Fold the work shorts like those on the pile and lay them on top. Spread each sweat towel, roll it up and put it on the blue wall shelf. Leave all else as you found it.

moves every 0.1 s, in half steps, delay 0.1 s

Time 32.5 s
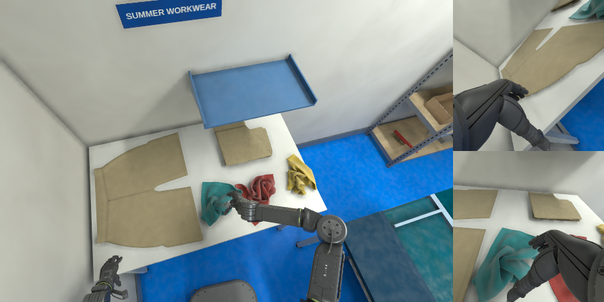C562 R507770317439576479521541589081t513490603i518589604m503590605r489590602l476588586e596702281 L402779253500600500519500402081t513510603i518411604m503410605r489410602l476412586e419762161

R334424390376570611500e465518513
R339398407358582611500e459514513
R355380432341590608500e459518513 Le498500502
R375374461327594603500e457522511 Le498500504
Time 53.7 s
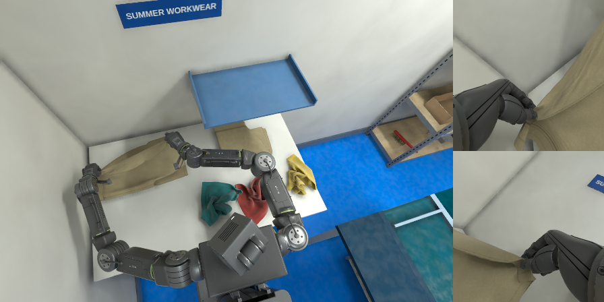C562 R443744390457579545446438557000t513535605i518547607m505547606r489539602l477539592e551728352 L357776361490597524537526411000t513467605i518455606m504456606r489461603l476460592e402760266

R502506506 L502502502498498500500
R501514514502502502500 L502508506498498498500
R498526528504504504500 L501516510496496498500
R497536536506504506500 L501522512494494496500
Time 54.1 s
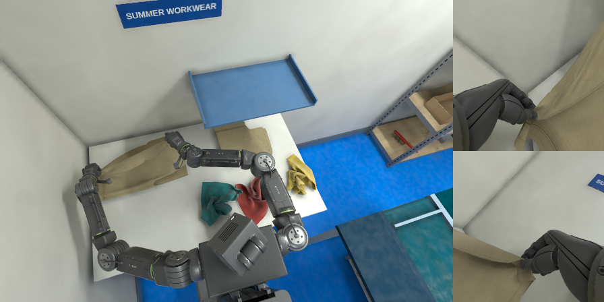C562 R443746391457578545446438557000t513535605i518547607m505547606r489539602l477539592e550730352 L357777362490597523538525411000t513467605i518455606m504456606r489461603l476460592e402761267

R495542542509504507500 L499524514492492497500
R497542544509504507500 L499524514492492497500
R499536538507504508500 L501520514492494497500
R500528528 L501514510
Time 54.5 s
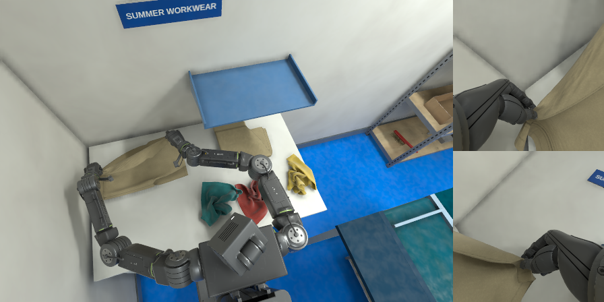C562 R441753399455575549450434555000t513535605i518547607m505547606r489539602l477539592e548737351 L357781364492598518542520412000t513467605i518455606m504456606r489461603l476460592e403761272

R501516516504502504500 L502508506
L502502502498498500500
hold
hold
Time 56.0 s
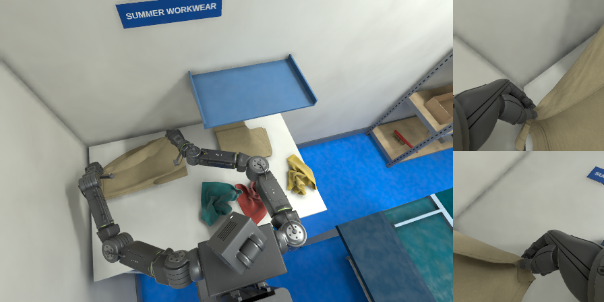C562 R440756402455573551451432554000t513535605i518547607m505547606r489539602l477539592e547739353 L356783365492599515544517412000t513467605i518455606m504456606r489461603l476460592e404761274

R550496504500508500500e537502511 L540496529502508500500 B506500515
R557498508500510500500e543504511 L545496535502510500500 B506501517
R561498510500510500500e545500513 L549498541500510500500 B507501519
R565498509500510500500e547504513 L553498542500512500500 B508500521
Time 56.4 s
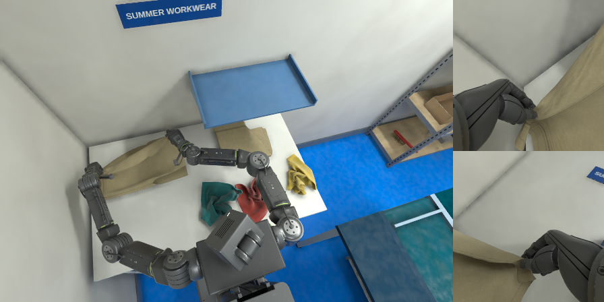C562 R440756402454573551451432555000t513535605i518547607m505547606r489539602l477539592e548739359 L356783365492598516544517412000t513467605i518455606m504456606r489461603l476460592e403762273

R569498511500512500500e551506512 L555498546500512500500 B508500522
R573498513500512500500e553504512 L560496550500512500500 B508500522
R575498511500512500500e555502512 L562498548500512500500 B509500522
R575498511500512500500e557500512 L562496550500512500500 B509501523
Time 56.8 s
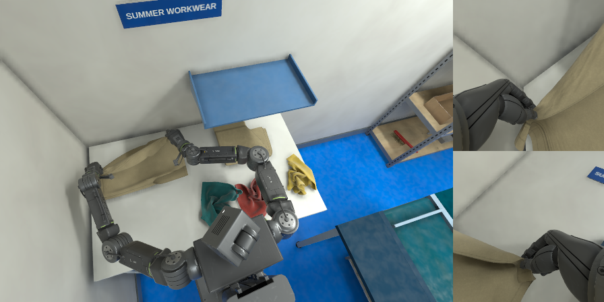C562 R440756402454573551451432554000t513535605i518547607m505547606r489539602l477539592e548739367 L356783365493599515544517412000t513467605i518455606m504456606r489461603l476460592e403764274

R575498513500514500500 L560496550500512500500 B508501523
R575498513500514500500 L560498550500512500500 B508500523
R575496511500514500500 L560496548502512500500 B508500522
R573498513500512500500 L560496548502512502500 B508500521
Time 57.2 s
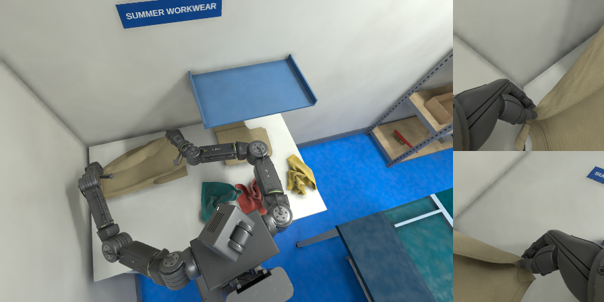C562 R441756402455573551452432555000t513535605i518547607m505547606r489539602l477539592e548740374 L356783365493599515545517412000t513467605i518455606m504456606r489461603l476460592e402765274

R567500511500510500500 L555498544500512502500 B508500519
R563498510500510500500e542498505 L549498541500512500500 B507501518
R557498508500510500500e542494505 L547498537500510500500 B506501517
R551498506500510500500 L540498531502508500500 B505500515
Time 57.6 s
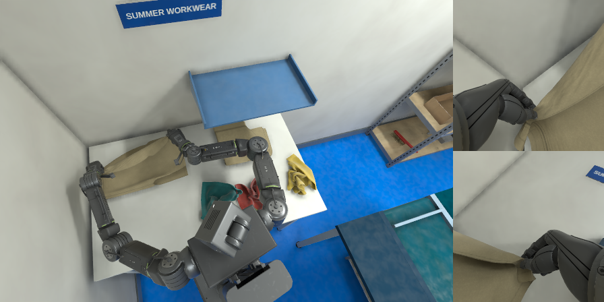C562 R441756402455573551452432555000t513535605i518547607m505547606r489539602l477539592e548740379 L357783366492599515544517412000t513467605i518455606m504456606r489461603l476460592e402765275

R544498505500508500500 L538496527502508500500 B505500512
R539498507500506500500 L532496524500506500500 B504500510
R530498506 L525498518 B503500508
R522498502500504500500 L517498513500504500500 B502500505
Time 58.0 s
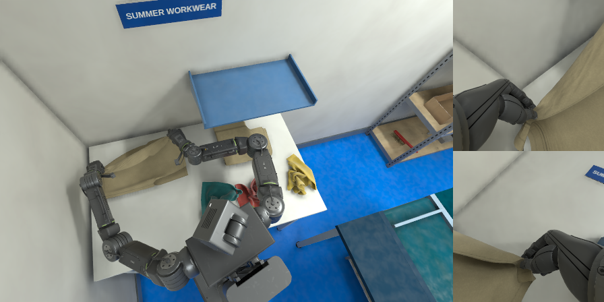C562 R442756403455573551452432555000t513535605i518547607m505547606r489539602l477539592e549740382 L358783367493599516543517412000t513467605i518455606m504456606r489461603l476460592e402766275

R516498501 L513498507
hold
L504498500
hold
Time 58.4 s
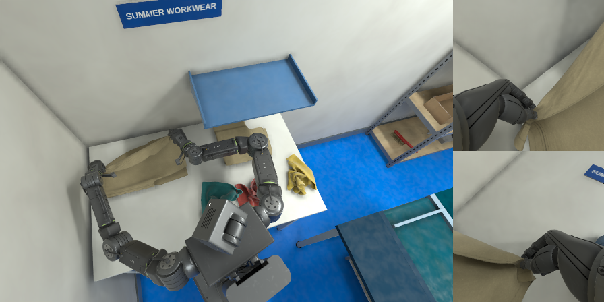C562 R443756403456573552453432556000t513535605i518547607m505547606r489539602l477539592e549740383 L358783368493598516542517411000t513467605i518455606m504456606r489461603l476460592e402766275

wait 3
R502504494498500498500 L502500494498500500500
R501512490494500494500 L501502490496500498500
R501524484489500489500 L501506484494502498500
R501534480485500487500 L500508478494502496500
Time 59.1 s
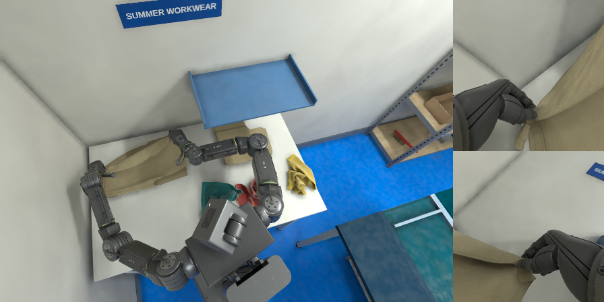C562 R443758402458576549451435558000t513535605i518547607m505547606r489539602l477539592e548740383 L358784367493599514542516411000t513467605i518455606m504456606r489461603l476460592e402766275

R500540476481500485500 L498510474492502497500
R500540474481500483500 L498510474492502497500
R500534478483500485500 L498508476492502497500
R501526482487500489500 L501506482
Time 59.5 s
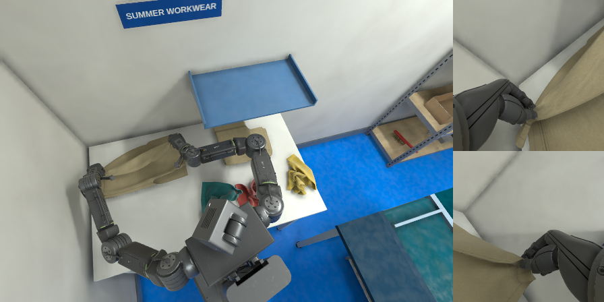C562 R443765398465584541446446564000t513535605i518547607m505547606r489539602l477539592e546741382 L358786362495599510541511410000t513467605i518455606m504456606r489461603l476460592e401766273

R501516490491500493500 L501502488496500498500
hold
hold
hold
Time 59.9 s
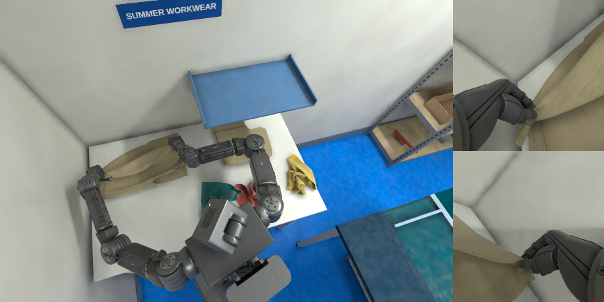C562 R443767396468587538444450566000t513535605i518547607m505547606r489539602l477539592e545742382 L358786361496600508541509409000t513467605i518455606m504456606r489461603l476460592e401766272

hold
hold
R502498498
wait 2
R504488494502498502500 L503490492502500502500
R505478490502494504500e508484503 L507480485504500504500
R509462483504490506500e516478505 L508468475510500505500
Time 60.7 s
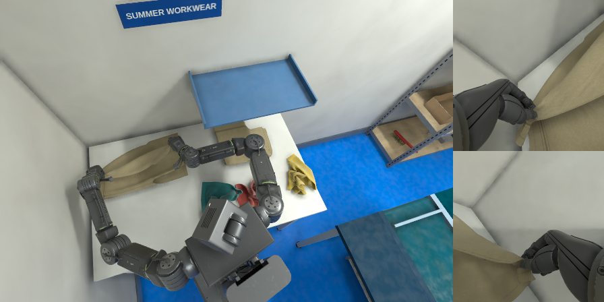C562 R443766396466586538444449565000t513535605i518547607m505547606r489539602l477539592e546741382 L358785360496600509541510409000t513467605i518455606m504456606r489461603l476460592e400766271

R512452477506486506500 L512462469512498505500
R514446469507484508500 L511456463515498507500
R514444465509484507500 L513456461515498507500
R515446463509482507500 L513456459517498507500
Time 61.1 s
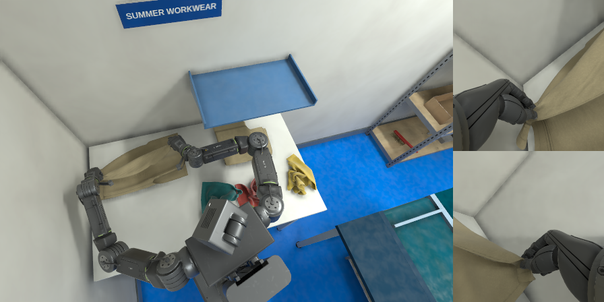C562 R445758391460583538440445558000t513535605i518547607m505547606r489539602l477539592e549737383 L359779355492598517542518411000t513467605i518455606m504456606r489461603l476460592e399767263

R515448461509482507500 L515456457517498507500
R519452459507482508500 L515458455517500507500
R519454455507482510500 L515460455515500507500
R521458452507480510500 L515462453515500507500
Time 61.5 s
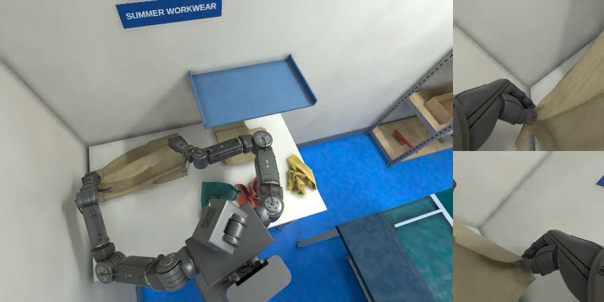C562 R447749385453580537437440549000t514535605i518547607m505547606r489539602l477539592e554735383 L361772348488596526541529413000t513467605i518455606m504456606r489461603l476460592e399768253

R520460450505480510500e526486500 L515464453513498507500
R520464448505480508500e524484500 L516466451512498505500
R520468448505482508500e524488500 L516468451512498505500
R519476453504484506500 L515474457510498505500
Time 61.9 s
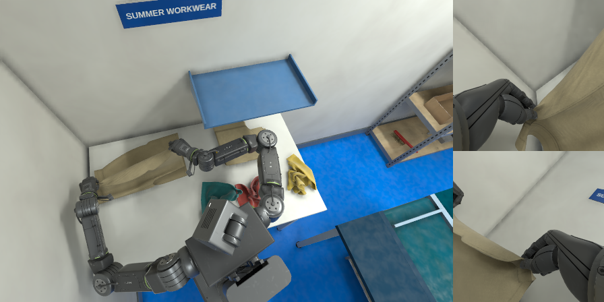C562 R449743376445576534435435540000t514535605i518547607m505547606r489539602l477539592e558733383 L363766341484593533541536416000t513467605i518455606m504456606r489461603l476460592e399768243

R515480463504488506500 L512478467508498503500
R510488477502492504500 L509486479506500504500
hold
R504498496
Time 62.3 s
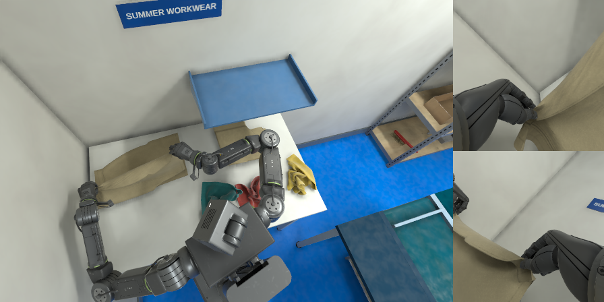C562 R451741371441574532435433536000t514535605i518547607m505547606r489539602l477539592e560733383 L364764337482591536541541418000t513467605i518455606m504456606r489461603l476460592e400768238

L502498498500500500500
Li497528484
hold
hold
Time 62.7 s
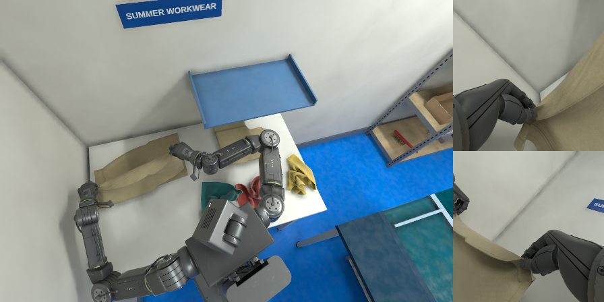C562 R451741371441574532435433536000t514535605i518547607m505547606r489539602l477539592e560733383 L364764336482591536541541418000t513467605i518455606m504456606r489461603l476460592e400768238

hold
hold
hold
hold
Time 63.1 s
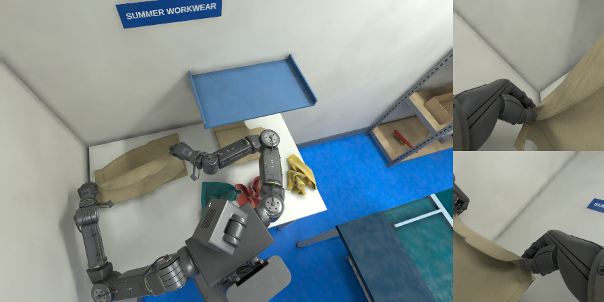C562 R451741371441574532435433536000t514535605i518547607m505547606r489539602l477539592e560733383 L364764336482591536541541418000t513467605i518455606m504456606r489461603l476460592e400768238

hold
hold
hold
hold
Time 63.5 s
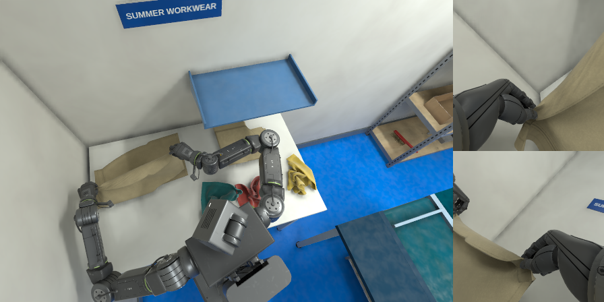C562 R451741371441574532435433536000t514535605i518547607m505547606r489539602l477539592e560733383 L364764336482591536541541418000t513467605i518455606m504456606r489461603l476460592e400768238

hold
hold
hold
hold
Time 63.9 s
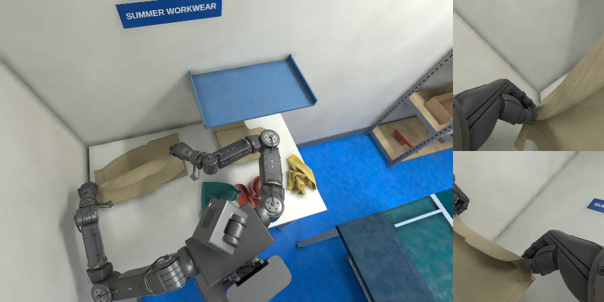C562 R451741371441574532435433536000t514535605i518547607m505547606r489539602l477539592e560733383 L364764336482591536541541418000t513467605i518455606m504456606r489461603l476460592e400768238

hold
hold
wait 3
R506496494500498500500 L504496498
R507494485500496500500 L504496496
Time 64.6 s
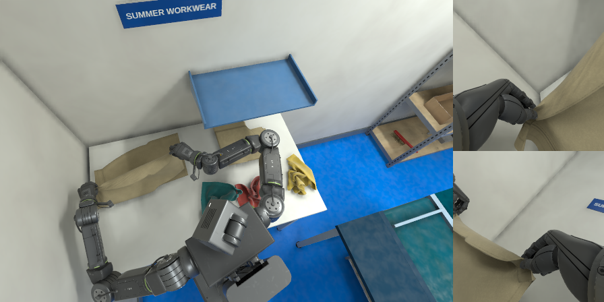C562 R451741371441574532435433536000t514535605i518547607m505547606r489539602l477539592e560733383 L364764336482591536541541418000t513467605i518455606m504456606r489461603l476460592e400768238

R508490477500494498500 L504494494
R510486469500494498500 L505494492
R511484463500494498500 L505494490
R511484461498492498500 L505494490
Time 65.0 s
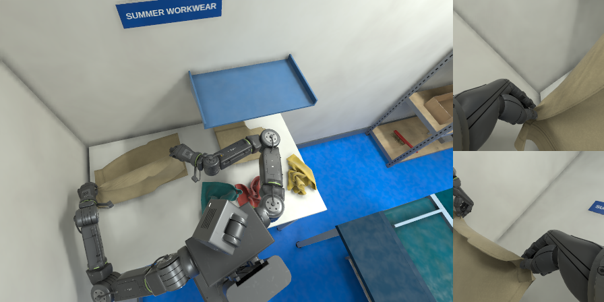C562 R452739367441575530433434534000t514535605i518547607m505547606r489539602l477539592e559731383 L365763335482591536541541418000t513467605i518455606m504456606r489461603l476460592e400767237

R511484461498492496500 L505494490
R511486463498492496500 L505492490
R512486467500494498500e498480500 L503494490
R510490473500494498500 L503494492
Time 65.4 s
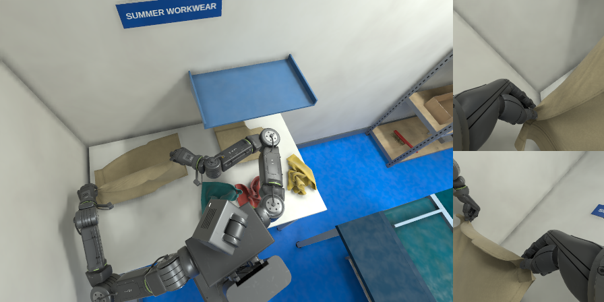C562 R454737361441576527431435531000t514535605i518547607m505547606r489539602l477539592e559729383 L365762334482591536541541418000t513467605i518455606m504456606r489461603l476460592e400767235

hold
hold
hold
hold
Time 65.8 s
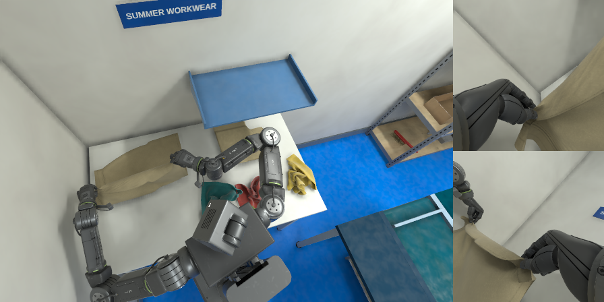C562 R454737359441577526430436530000t514535605i518547607m505547606r489539602l477539592e559727383 L365762333482591536541541418000t513467605i518455606m504456606r489461603l476460592e400767235

hold
hold
hold
hold
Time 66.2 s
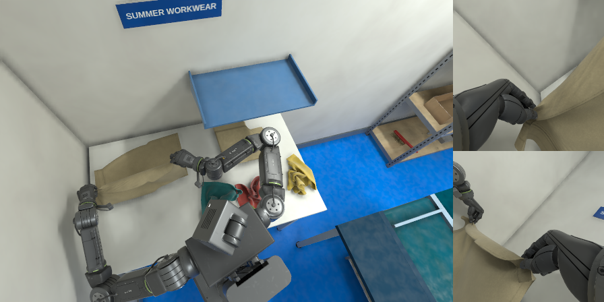C562 R454737359441577526430436530000t514535605i518547607m505547606r489539602l477539592e559727383 L365762333482591536541541418000t513467605i518455606m504456606r489461603l476460592e400767235

hold
hold
hold
hold
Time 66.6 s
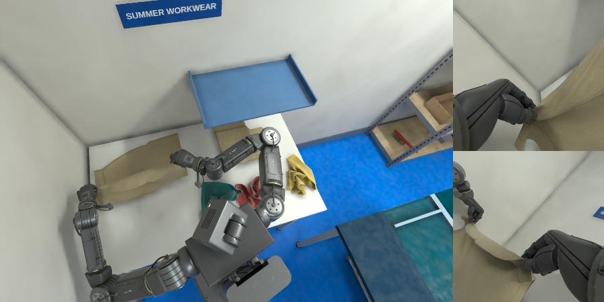C562 R454737359441577526430436530000t514535605i518547607m505547606r489539602l477539592e559727383 L365762333482591536541541418000t513467605i518455606m504456606r489461603l476460592e400767235

R504504500 L502500500
R504514502500502500500 L500504502498500500500
R502526506498504498500 L500508506496500498500
R503534512498506496500 L499510508494500498500
R499534520498508494500 L499510510494500496500
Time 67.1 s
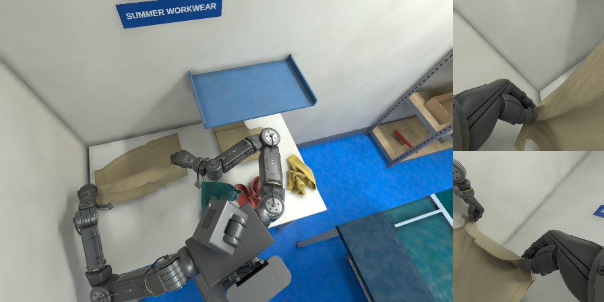C562 R454740360442577526430437532000t514535605i518547607m505547606r489539602l477539592e559730383 L365764334483592534541539417000t513467605i518455606m504456606r489461603l476460592e400767236

R498532526498508494500 L499508512
R496524534498508494500 L499508514496500498500
R495516538498510496500 L497506516496500498500
R493512541498510496500 L497506518496500498500
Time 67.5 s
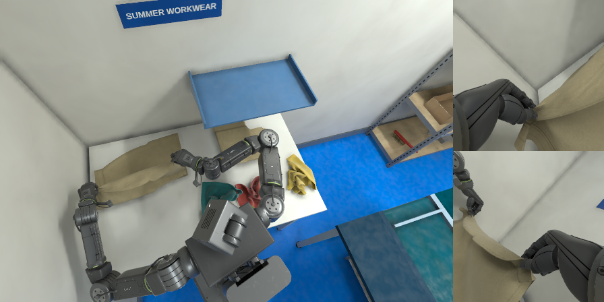C562 R453745365446580528429440537000t514535605i518547607m505547606r489539602l477539592e558732383 L364765336484593532541536416000t513467605i518455606m504456606r489461603l476460592e399767239

R491512543498510496500 L497506516496500498500
R489516543498510494500e494498500 L497506516496500498500
R489518541498510494500 L497506516496500498500
R491518541498510494500 L497506516494502498500
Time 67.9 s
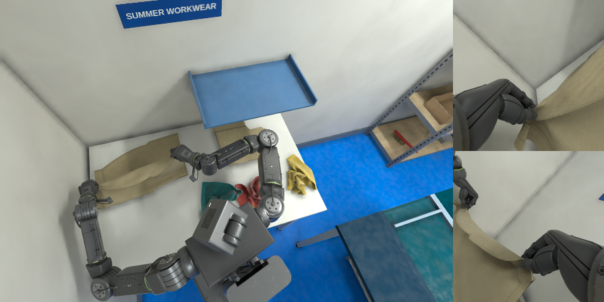C562 R451748372450582529430442542000t514535605i518547607m505547606r489539602l477539592e558732383 L363767339485594529542533415000t513467605i518455606m504456606r489461603l476460592e399767243

R491520539496510494500 L497508516494502498500
R491522539496510496500 L497508516494502496500
R491522537498510496500 L497506514
R492520531498508496500 L499506512496500498500
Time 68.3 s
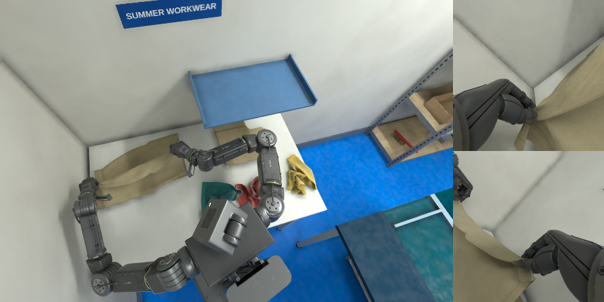C562 R449752379455584530431445547000t514535605i518547607m505547606r489539602l477539592e556733383 L362769342487596526541529414000t513467605i518455606m504456606r489461603l476460592e398766247

R496516522 L501504510
R499508514500504498500
hold
R502500502 L502498500500500500500
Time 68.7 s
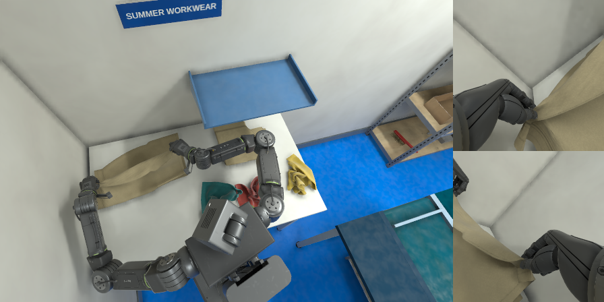C562 R448754382457585531431447549000t514535605i518547607m505547606r489539602l477539592e555734383 L362770343488596525542528413000t513467605i518455606m504456606r489461603l476460592e398766248

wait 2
L502496498
L502498498
R500504506498502498500 L500500502498502500500
R499510512496504496500 L499506508496502498500
R496522524494506494500 L497512516494504496500
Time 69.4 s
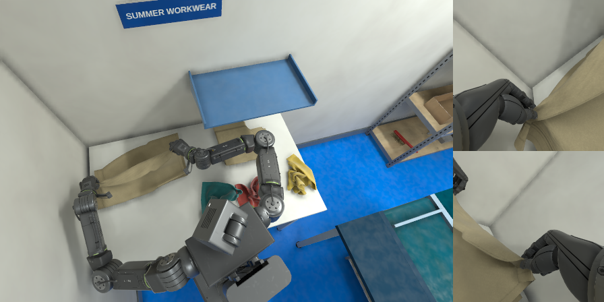C562 R448754383458585531431447550000t514535605i518547607m505547606r489539602l477539592e555735383 L362770344488596525541527413000t513467605i518455606m504456606r489461603l476460592e398766249

R492530533493508492500e484502499 L496518522492504497500
R489534539491510491500e480500499 L496520526490504497500
R489536541491512491500 L494522529490504497500
R489534541491512491500 L494522529490504497500
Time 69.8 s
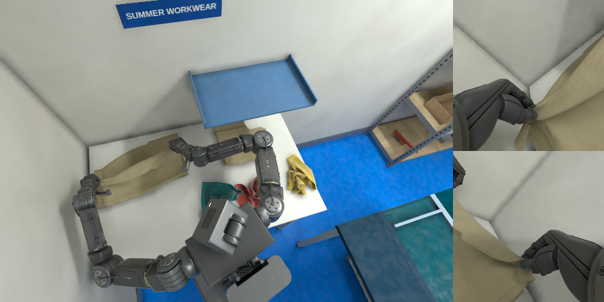C562 R446760388463588529431453555000t514535605i518547607m505547606r489539602l477539592e552735383 L361773347491598520540522411000t513467605i518455606m504456606r489461603l476460592e398766255

R491536539491512491500 L494522529490504497500
R491536539491512491500 L494520527490504497500
R491538541491512491500 L494522527490504497500
R489538541491512491500 L494520527490504497500
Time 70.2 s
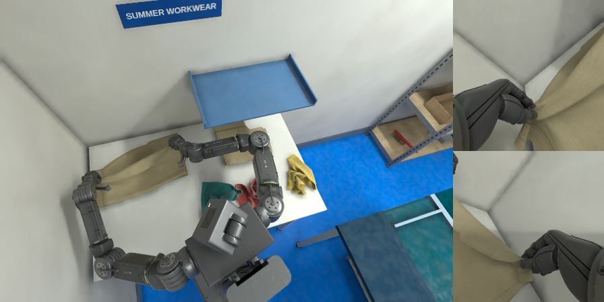C562 R444766395470592527433460562000t514535605i518547607m505547606r489539602l477539592e548736383 L359777352494599514538515409000t513467605i518455606m504456606r489461603l476460592e398765262

R489536541491512491500 L494522529490504497500
R489536541491512491500 L494522529490504497500
R489536539491512491500 L494522529490504497500
R489538539487514489500e461504493 L494520527492504497500
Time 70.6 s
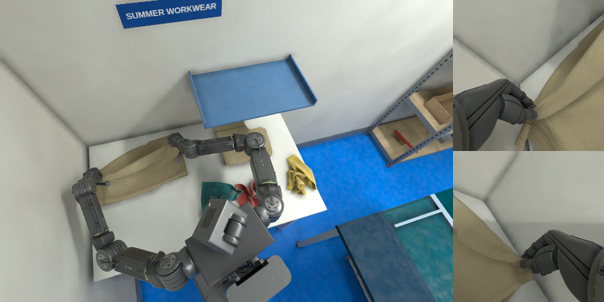C562 R442773402477594523435467569000t514535605i518547607m505547606r489539602l477539592e543738382 L358781357496600508536509407000t513467605i518455606m504456606r489461603l476460592e399764269

R489536541485516487500e457502491 L494520527492504499500
R489536541483516487500e453502489 L494522527490504497500
R491536541481516487500e453500489 L494522527490504497500
R491538541481516487500e449506486 L494522529490506497500
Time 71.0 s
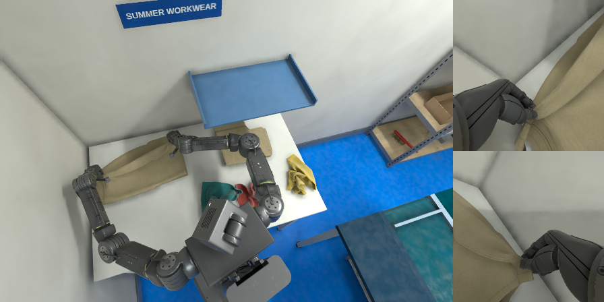C562 R440779409486598516439478577000t513535605i518547607m505547606r489539602l477539592e536738381 L357785361499600503534503406000t513467605i518455606m504456606r489461603l476460592e400761276

R489538543481516487500e445508482 L494522529490506497500
R489536541481518487500 L494522527490504497500
R489538541483518487500 L494522527490504497500
R489538541483518487500 L494522529490504499500
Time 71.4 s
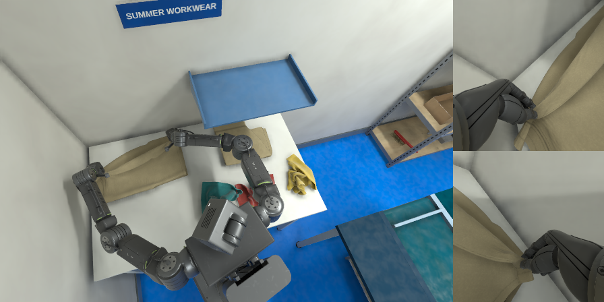C562 R438786415494600506446492584000t513535605i518547607m505547606r489539602l477539592e527740378 L355790366501600497531496405000t513467605i518455606m504456606r489461603l476460592e402757285

R491538539483516487500 L494520527490504499500
R492532535485514489500 L496518522492504499500
R496524526489512493500 L497512516494502498500
R499514514494508494500 L501506508
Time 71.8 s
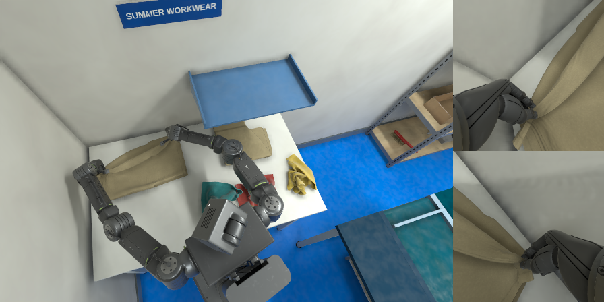C562 R436792422502600496453504588000t513535605i518547607m505547606r489539602l477539592e515741371 L353794370503600491529491405000t513467605i518455606m504456606r489461603l476460592e406749296

R502506506
hold
hold
hold
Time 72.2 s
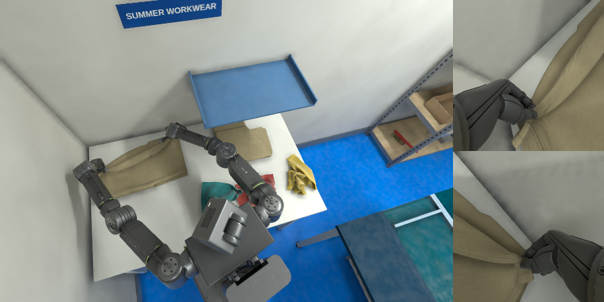C562 R436794423503600494456507589000t513535605i518547607m505547606r489539602l477539592e512741369 L353794371503599490529490405000t513467605i518455606m504456606r489461603l476460592e407746298

hold
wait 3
Rt506540473i497475487m499487493r500503501l499503501 Lt506459472i497524487m500512493r500498500l499498501
Rt502517491i499494497m499502498r499512502l497513502 Lt502482491i499505497m500496499r499490501l497487503
Rt500484500i499516500m500516499r498525502l498526502 Lt499514500i499484500m498478500r498472501l499473502
